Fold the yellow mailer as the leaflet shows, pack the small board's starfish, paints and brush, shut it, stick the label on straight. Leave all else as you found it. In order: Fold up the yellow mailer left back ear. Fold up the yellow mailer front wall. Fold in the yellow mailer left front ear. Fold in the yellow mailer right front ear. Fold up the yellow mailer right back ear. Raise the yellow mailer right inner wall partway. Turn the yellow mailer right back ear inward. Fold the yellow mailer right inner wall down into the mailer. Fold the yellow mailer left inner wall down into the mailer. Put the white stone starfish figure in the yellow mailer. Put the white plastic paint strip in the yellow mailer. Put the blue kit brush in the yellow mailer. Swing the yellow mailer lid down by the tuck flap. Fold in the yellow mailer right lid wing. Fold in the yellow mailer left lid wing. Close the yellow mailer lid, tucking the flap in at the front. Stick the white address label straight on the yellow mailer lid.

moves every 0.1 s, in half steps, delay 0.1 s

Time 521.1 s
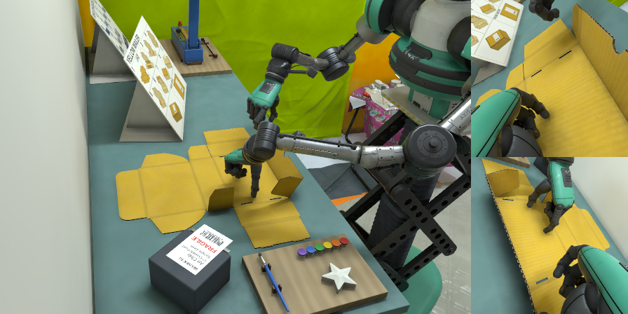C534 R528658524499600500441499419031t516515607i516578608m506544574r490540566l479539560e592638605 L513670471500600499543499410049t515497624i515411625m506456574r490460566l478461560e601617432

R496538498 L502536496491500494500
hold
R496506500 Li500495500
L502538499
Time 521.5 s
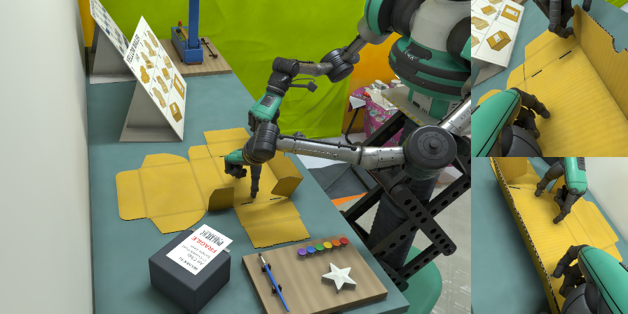C534 R529666524499600500441499419031t516515607i516578608m506544574r490540566l479539560e595640606 L513670471499600499543500410049t515497624i515410626m506456574r490460566l478461560e601617432

hold
Li499494500
R493506500
R490508499
R489508498 Li499493499
R492508498
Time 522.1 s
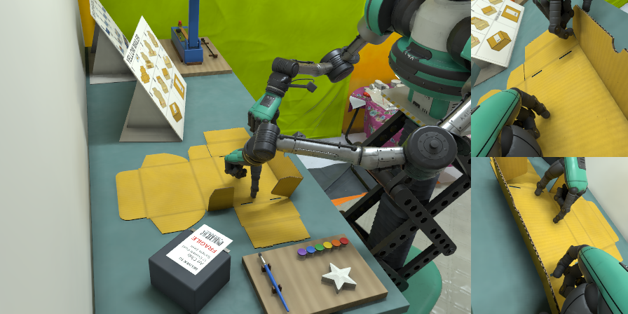C534 R528667524499600500441499419031t516515607i516578608m506544574r490540566l479539560e595640606 L513670471499600499543500410049t515497624i515410626m506456574r490460566l478461560e601617432

hold
Li499492499
hold
R498510504
R501516509 Li499492498
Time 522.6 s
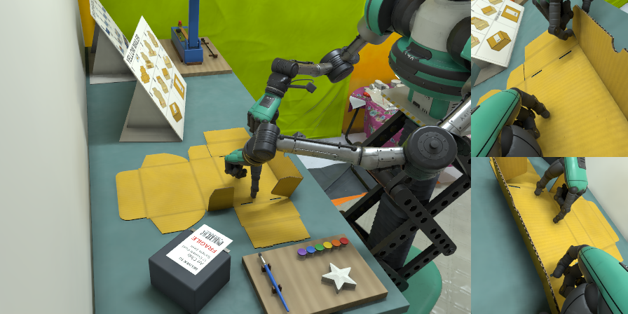C534 R528667524499600500441499419031t516515607i516578608m506544574r490540566l479539560e595640605 L513670471499600500543500410049t515497624i515410626m506456574r490460566l478461560e601617432

R478508502499492498500
R444490491499480498500 Li499491498
R435480477502472499500
R449480469502470499500
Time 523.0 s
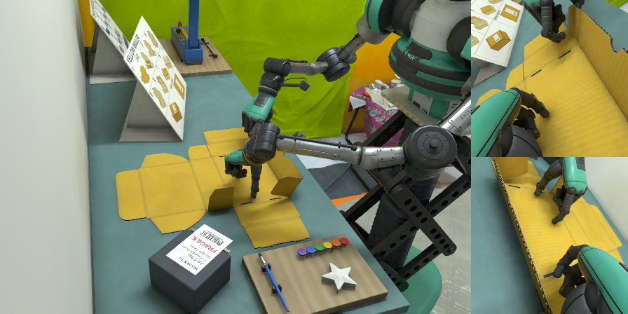C534 R522666523500600500449499414031t516515607i516578608m506544574r490540566l479539560e591638604 L513670471500600499543499410050t514498624i515409625m506456574r490460566l478461560e601617432

R468484461500468500500 Li499491500
R481486455498466501500
R495494451500466500500t499501499
R502498448499468498500
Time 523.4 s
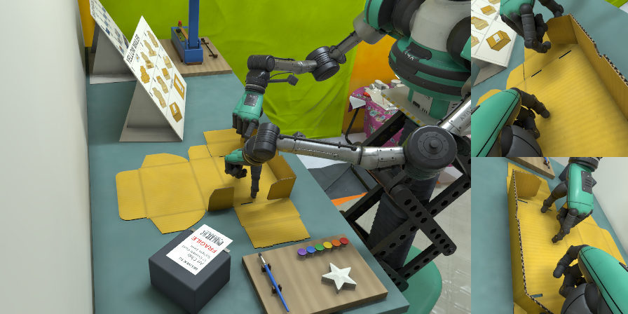C534 R517662515499600500471500404031t516515608i516578608m506544574r490540566l479539560e580635597 L513670471500600499543499410049t515498624i515410626m506456574r490460566l478461560e601617432

R517504449499468498500t500502499
R528508451500466500500
R544520457500470500500 Li499490498
R557532466499476498500
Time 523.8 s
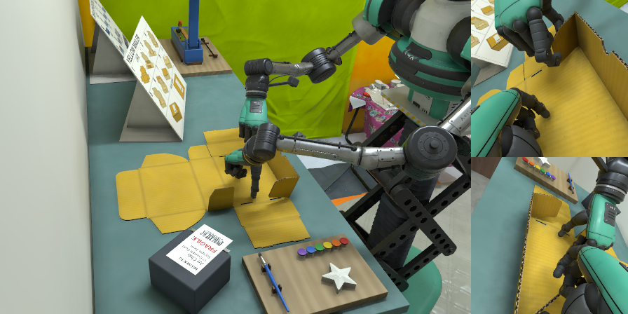C534 R522662504499600500495500400030t515516607i516578608m506544574r490540566l479539560e575634589 L513670471499600499543500409049t515498624i515409626m506456574r490460566l478461560e601617432

R535500477498486501500
R495446492498496504500
R453424512497504507500t501499500
R428440532495506508500
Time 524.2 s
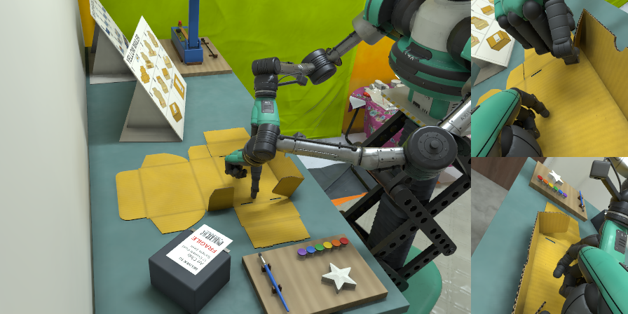C534 R527656500497600499503499400029t515517607i516578608m506544574r490540566l479539560e575634588 L513670471500600499543500410050t515498624i515409625m506456574r490460566l478461560e601617432

R413468549495506508500
R408492557494504506500e485482510
R402510554497504507500
R396520541497504507500
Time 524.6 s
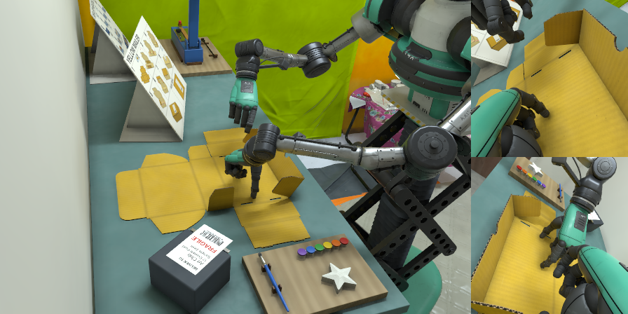C534 R510650511491599495499495400030t516516607i516578608m506544574r490540566l479539560e570629590 L513670471500600499543500410050t515498624i515409625m506456574r490460566l478461560e601617432

R393528526495504508500
R391536516495506508500
R393544512497506509500
R395550511497506509500
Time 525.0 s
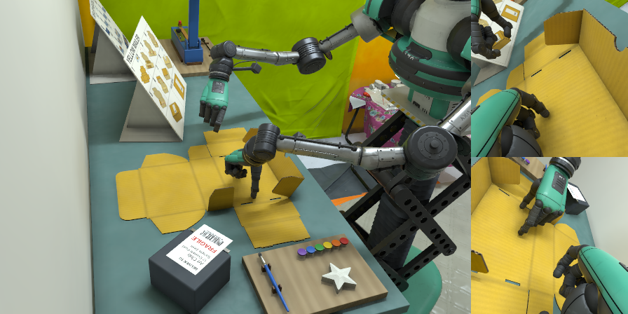C534 R489655516486599493496492400030t516516607i516578608m506544574r490540566l479539560e564624585 L513670471500600499543500410050t515498624i515409625m506456574r490460566l478461560e601617432

R420570509 Li499490499
R451592505500502504500
R476590504
R488566500
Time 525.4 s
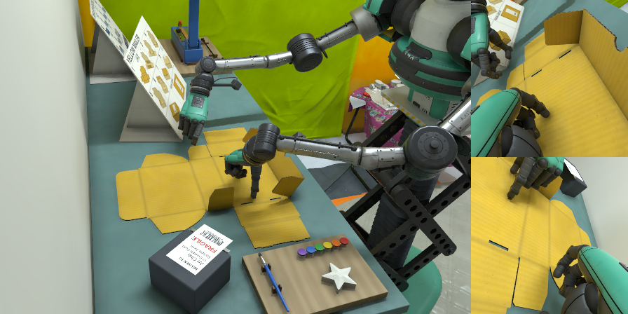C534 R476669518483598492495491401030t516516607i516578608m506544574r490540566l479539560e559618575 L513670471499600499543500410050t515498624i515409626m506456574r490460566l478461560e601617432

R494540499
hold
hold
R494512502 Li498490498
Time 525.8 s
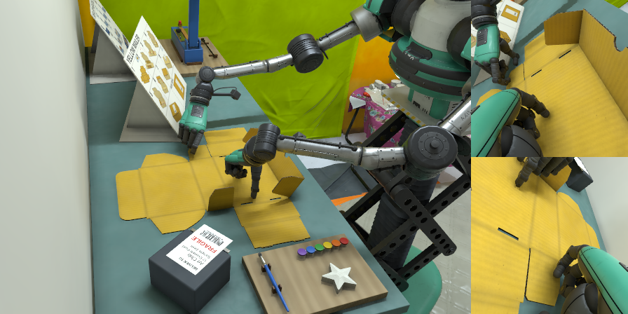C534 R475674518482598493495491401030t516516607i516578608m506544574r490540566l479539560e559618572 L513670471499600499543500410050t515498624i515409626m506456574r490460566l478461560e601617432

hold
Rt499499501
R497512492
R501514483t499498501
R503514479
R505514478t501499500
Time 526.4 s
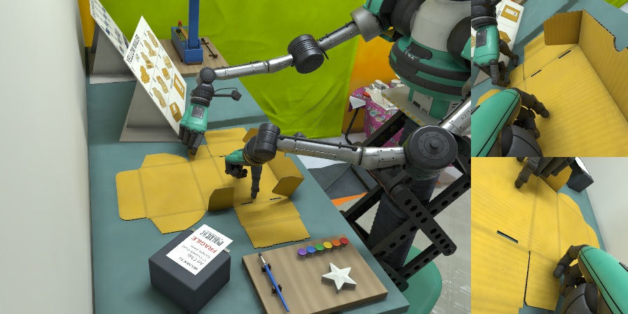C534 R476674516481598493495492400031t514515607i516578608m506544574r490540566l479539560e559618571 L513670471499600499542500409050t515498624i514409625m506456574r490460566l478461560e601617432

R505508485489498498500 Li499490498
R504498495476496499500
R501486497467494500500t504501500
R500476496462494501500t505502499 Li499489499
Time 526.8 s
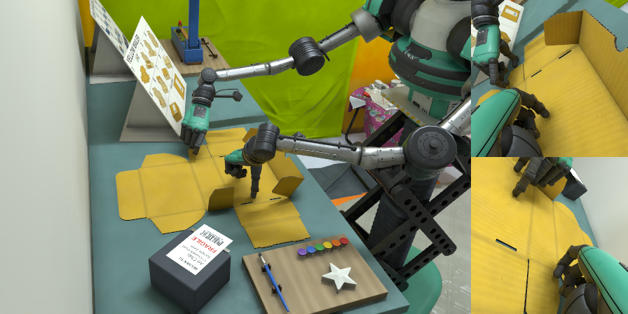C534 R477673515481597483497482402032t513514608i516578608m506544574r490540566l479539560e560620572 L513670471500600499542500409049t515498624i515410625m506456574r490460566l478461560e601617432

R502466492463494502500 Li499489499
R505464485468494502500t504503499
R505464475480496499500t505503499 Li499488498
R508468464496500498500
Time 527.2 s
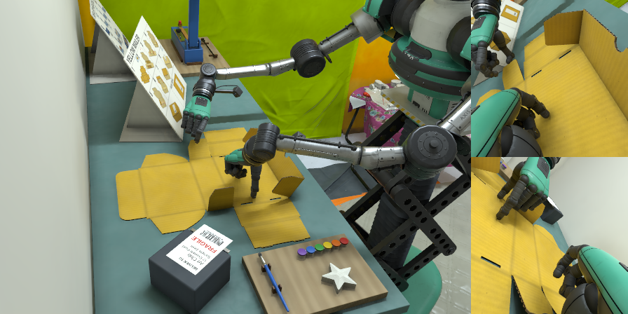C534 R478664513480589460501459409031t514515607i516578608m506544574r490540566l479539560e562623575 L513670471500600499543499409049t515498624i515410626m506456574r490460566l478461560e601617432

R510478453512502497500
R512490445524504496500
R510500441531506497500
R506502444531506497500
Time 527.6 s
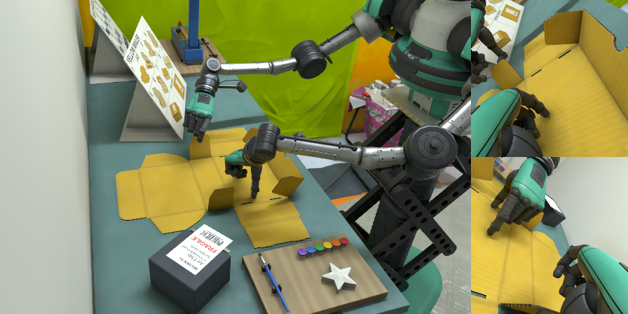C534 R480659504481594471499470405029t519516607i516578608m506544574r490540566l479539560e562623573 L513670471500600499543500410050t515498624i515408625m506456574r490460566l478461560e601617432

R508512442529506498500
R510524441525504498500t499500500
R511536443516504499500
R510546449507502500500t498499500 Li499490499
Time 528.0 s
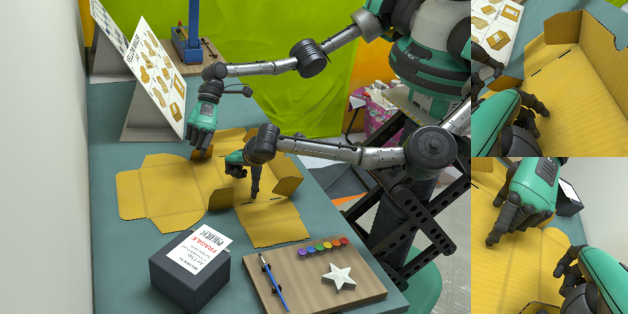C534 R483661492482598491496490401030t518516607i516578608m506544574r490540566l479539560e560619566 L513670471500600499543499410050t515497624i515408625m506456574r490460566l478461560e601617432

R505558463
R500566478
R496554491t499499500
Rt499499500
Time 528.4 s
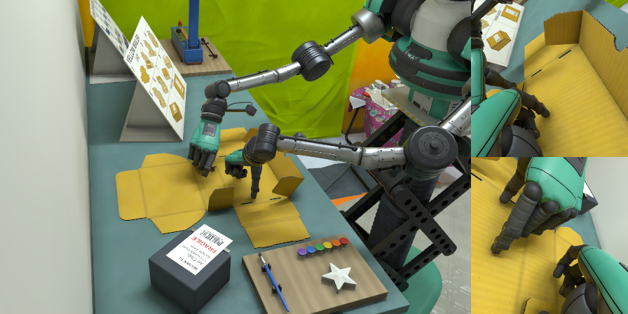C534 R485672486482598493495491400030t517516607i516578608m506544574r490540566l479539560e561619558 L513670471499600499543500410050t515497624i515409626m506456574r490460566l478461560e601617432

R494492506t499499500 L499526503
R493458514t499499500 L499512503
R491452513 L498508504
R498476508 L499506503i500496498
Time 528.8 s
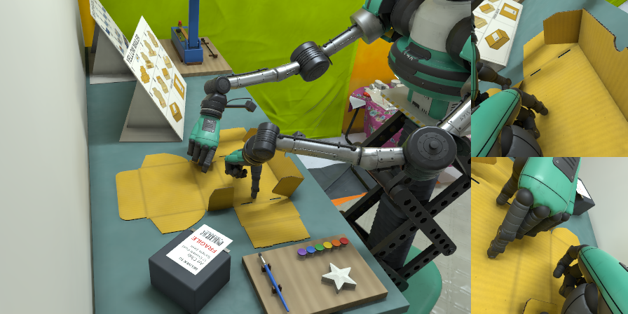C534 R484666487481598493495491401031t516515607i516578608m506544574r490540566l479539560e561619560 L513670471501600498543498410054t515497624i514401625m506456574r490460566l478461560e601617432

Li500500499
Rt501500500 Li500503499
Li501505500
Li501507501
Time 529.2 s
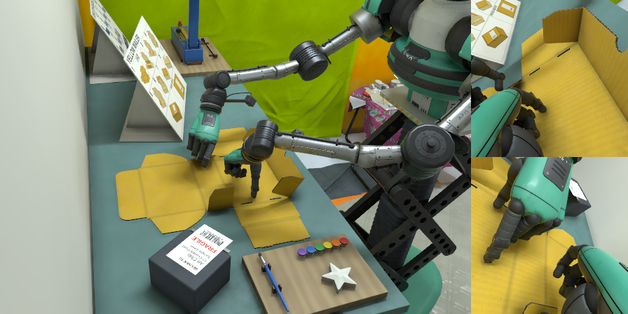C534 R485664488482598492495491401031t516515607i516578608m506544574r490540566l479539560e561619562 L513670471502600496543495410054t515497624i514400623m506456574r490460566l478461560e601617432

Li502508502
R503502498 Li502509502
L502506499i502510502
Li501510502
R500504500 Li501509502
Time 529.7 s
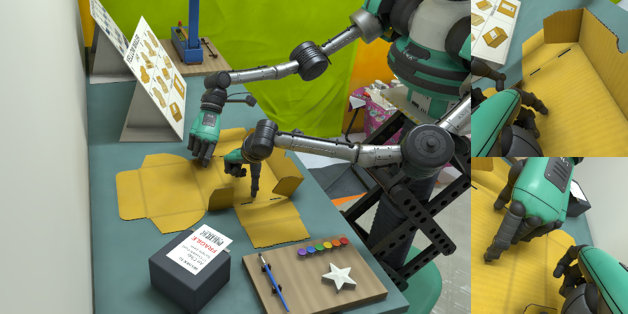C534 R485664487482598492495491401031t516515607i516578608m506544574r490540566l479539560e561620562 L513669471502600496543495410052t515497624i515405624m506456574r490460566l478461560e601616432

Li501509502
R500500500 Lt500502500i501507501
R499470506 L502498496t500504500i500504501
R501440516e489492531 L502484496i500503501
R510442546494512502500e506520568 L499452498i500499501e495476482
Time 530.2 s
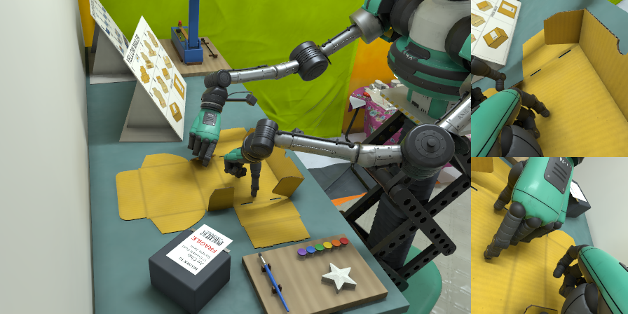C534 R485662488482598492495491401031t516515607i516578608m506544574r490540566l479539560e561620562 L513669471502600496543495410051t515499624i516410626m506456574r490460566l478461560e601616432

R524464575489526505500 L501426502500498500500t501497500i500500499
R534480593487534506500 L509432506503488505500t501493497i500505491
R537480595485534507500 L515454509505476511500t501489491i500507489
R536482593484534505500 L520470509506468513500t500487483i500509483
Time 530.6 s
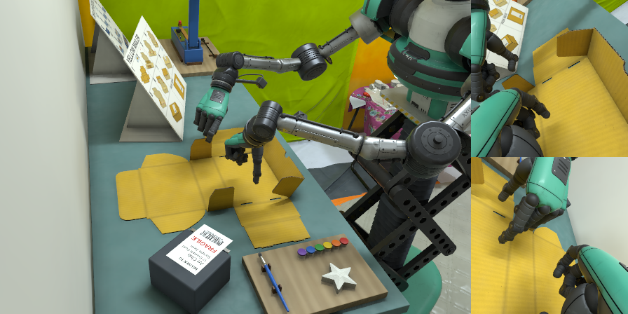C534 R489652501477597489480485403031t516515607i516578608m506544574r490540566l479539560e566628580 L514657471501600496546496411048t515498624i515412625m506456574r490460566l478461560e602613427

R537484590484534505500 L521474510508468512500t500490485i501510488
R544492586487536506500 L522480512509468513500t500489491i501510493
R553500582487536506500e590528570 L523482514509468513500t501490497i501510499
R562508577485534507500e605528559 L526488511509468513500t501493499i501505500
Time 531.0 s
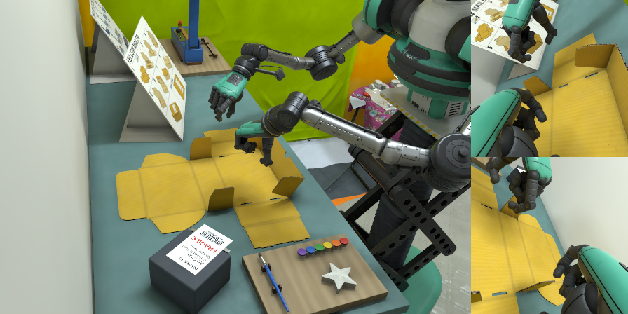C534 R497648520468594486458473413031t516515607i516578608m506544574r490540566l479539560e582635600 L518650473492600500565505425027t516483607i516425608m506456574r490460566l478461560e611615420

R567514571485534507500e617526548 L529496512507468515500t501498500i501504500
R563528561487536506500 L532506513506468513500
R552544552487536506500 L532510513508468512500t500501500i500502500
R532570539490532507500 L534514512509466513500t500497500
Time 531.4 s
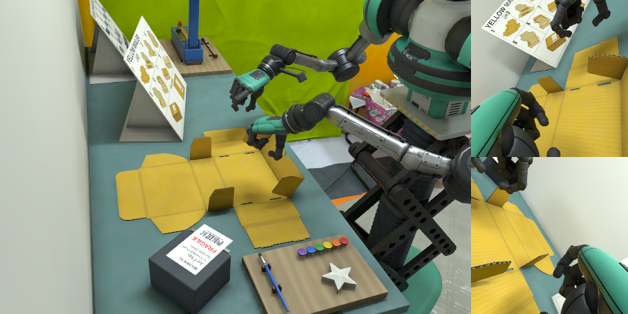C534 R510650534460590485440462429031t516515607i516578608m506544574r490540566l479539560e606641610 L523649476481598502580516442018t517477607i517432608m506456574r490460566l478461560e621619415

R514592525492528505500 L535516513507466515500t500499499i500502499
R501590513495520503500 L534518512506468513500t500494498i501506497m500500498r500500498l501500498
R498570508 L532518513506468513500t500499500i500501500m500500501r500499500l501500500
R498540504501504502500 L533516514507468515500t500496499i500503499m500500499r500500499l500500499
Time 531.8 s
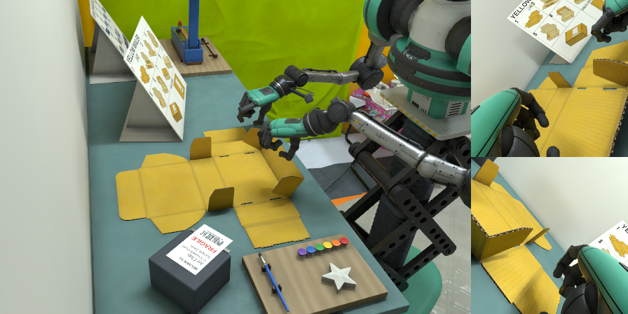C534 R514665540454588487430455445031t516515607i516578608m506544574r490540566l479539560e624645604 L530651479471596501589528464014t517475606i518434607m506457574r490460566l479461559e631626416

R499518503 L533516514507466515500t500501501i499497502m500500501r500500501l500500501e541538526
L535518513506466513500
L533518514506466513500
L532518513506468513500i500499500
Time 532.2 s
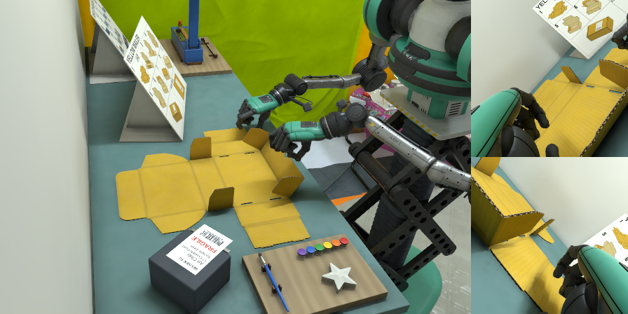C534 R514670541453588488429455446031t516515607i516578608m506544574r490540566l479539560e626646603 L537654481461592498592538488013t517473606i517434608m506457574r490460566l479461559e640634422

L532518513506468513500
Rt499500500 L526516511505472511500
L520512509504480509500
L510508505500490504500
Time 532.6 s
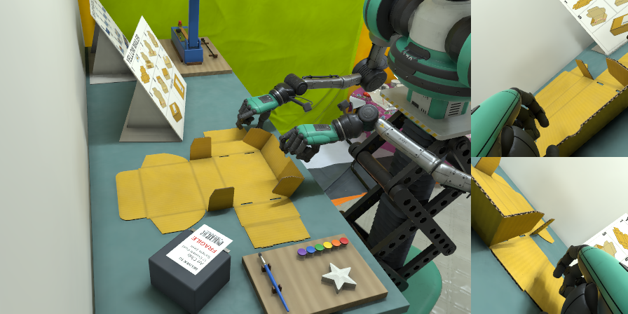C534 R514670541453588488429455446031t516515607i516578608m506544574r490540566l479539560e626646603 L543657484454588493588547511014t517474607i517433608m506457574r490460566l479461559e648642431

hold
L500504500500498500500
hold
Rt501500500
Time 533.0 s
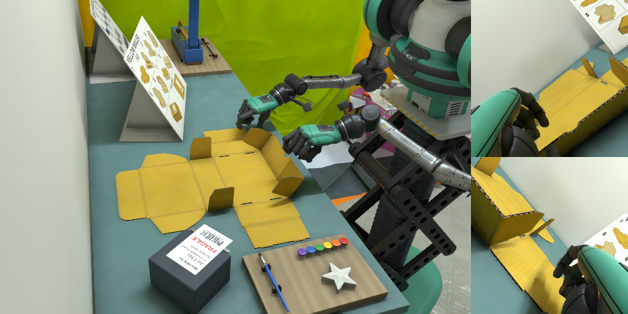C534 R514670541453588488429455446031t515515607i516578608m506544574r490540566l479539560e626646603 L544658484452587492586549515014t517474607i517433608m506457574r490460566l479461559e650643433

L500502500
hold
hold
R498500501 L503500501
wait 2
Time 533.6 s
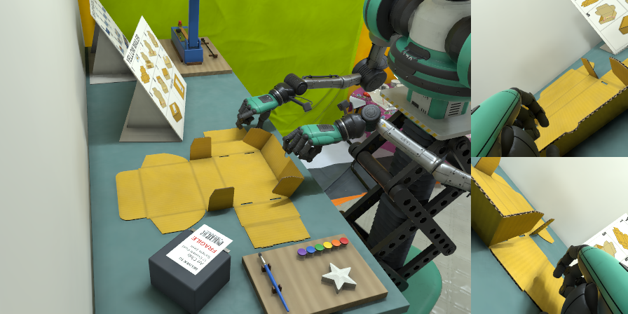C534 R514670541453588488429455446031t516515607i516578608m506544574r490540566l479539560e626646603 L545657484452587492586549515014t517474607i517433608m506457574r490460566l479461559e650643433

hold
L490522495
L481542489t500497500i500503500
L478548488t501495500i501505500
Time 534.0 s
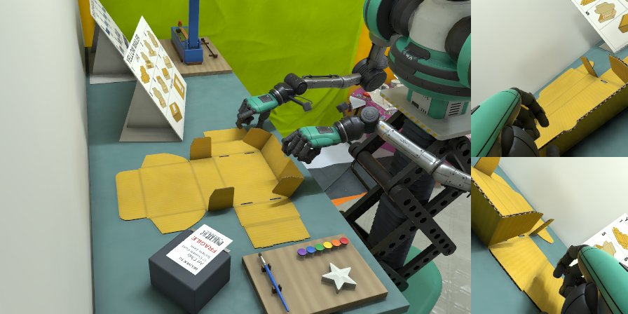C534 R514670541453588488429455446031t516515607i516578608m506544574r490540566l479539560e625646603 L543660484452587492586549515014t517474607i517433608m506457574r490460566l479461559e650643433

L481540493
L489524498t500497500i500503500
L496510500t500498500
Lt500502499i500502499
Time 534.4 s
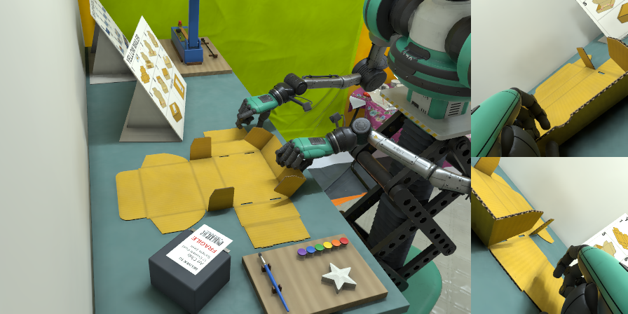C534 R514670541453588488429455446031t516515607i516578608m506544574r490540566l479539560e626646603 L540666482452587492586549515007t518469607i518438608m506457574r490460566l479461559e650644434

Lt500498498i501506498m500500498r500500498l500500498
Lt501492496i502511495m500500497r500500497
Lt502486494i503514493m500500497l501500497
Lt501487494i502511494m500500497r500500497l501499497
Lt501487494i501508497m500500497r500500497
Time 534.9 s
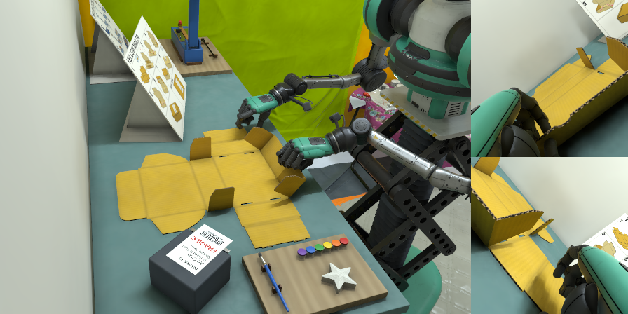C534 R514670541453588488429455446031t516515607i516578608m506544574r490540566l479539560e626646603 L540666482452587492586549515000t518465604i520448604m506457571r490459564l479461557e649644434

Lm500500497l500500498
L500498500t501487493i501509496m500500497r500500497l500500498
L500484500t501486492i502510495m500500497l500500498
R498502501 L500468500r500499497l500499498e486494490
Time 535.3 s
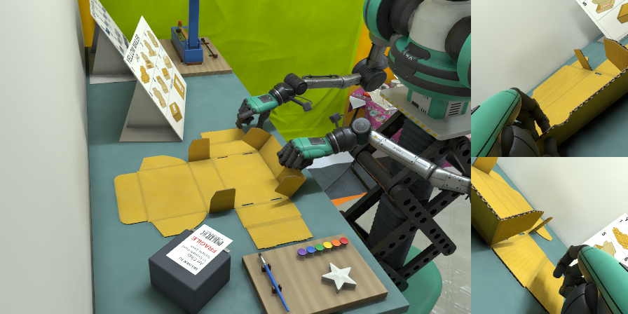C534 R514670541453588488429455446031t516515607i516578608m506544574r490540566l479539560e626646603 L540666482452587492586549515000t518463605i520448605m506456569r490459561l479460555e649644434

R484502498 L500458500m500500497r500499497l500499498
R468500495 L500458500
R460500493 L500474500
R461500494 L500494500m500500497r499499499l500499499
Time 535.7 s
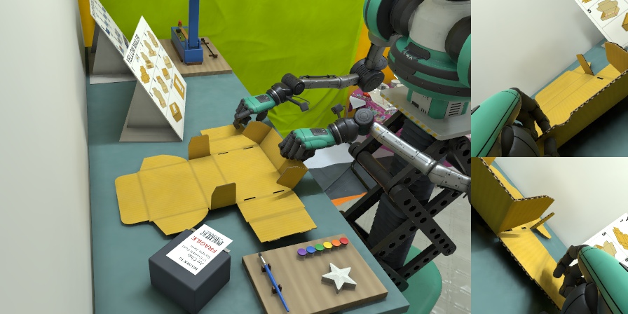C534 R511670540453588488429455446031t516515607i516578608m506544574r490540566l479539560e622646602 L540658482452587492586548515000t518463606i520449605m506454567r490458557l478459552e647643433

R476500496 L499520498
R492496498 L500538500
R502468499500498500500 L501548502
R505436497500496500500 L501546502
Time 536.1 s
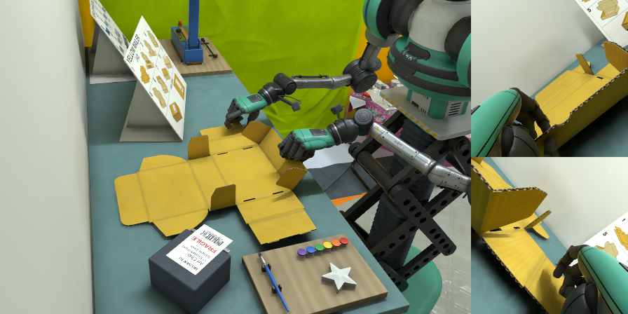C534 R505669539453588488429455446031t516515607i516578608m506544574r490540566l479539560e617647601 L540661482452587492586549515000t518463606i520449605m506454565r490458556l478458551e648643433

R510424482501492497500 L501530502i502510493m500501498r500499499
R513428468501488497500t499500500
R517436453501484497500e462498493
R519444445501484497500e461500484
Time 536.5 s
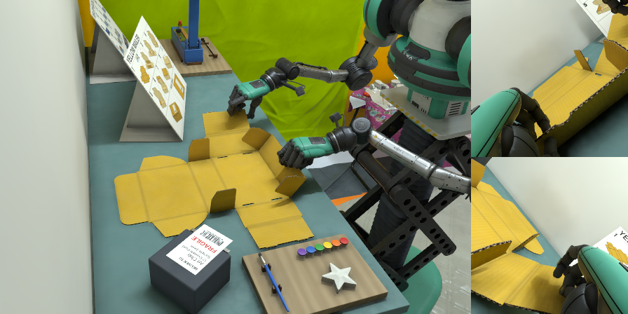C534 R507655536455588486432456442031t516515607i516578608m506544574r490540566l479539560e612645604 L540666483452587492586549516000t518463606i520449605m506454563r490457556l478458551e649644434

R521454437501484497500
R524464430501484497500
R525474424501486497500t501501499
R522482431501488497500
